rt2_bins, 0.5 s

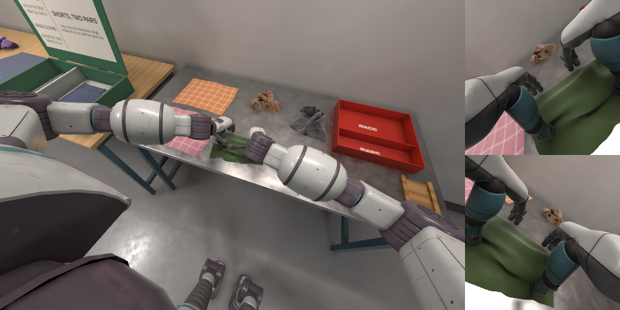R 611 123 28, 13 3 -99, 97 18 14, 96, tips 21 1 154, 30 118 155, 5 118 155. L 610 268 27, 12 -1 -99, -99 5 -12, 97, tips 21 -1 154, 30 -118 155, 6 -118 155. Base. Head 24 57. Camera 155 28 671, 49 22 -84, 41 -91 0

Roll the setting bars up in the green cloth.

0 103 126 129 128 128 128 40 128 125 127 128 128 128 128 128 128 118 127 128 128 128 128 41 129 132 128 128 128 128 128 128 128 128 128 128 128 128
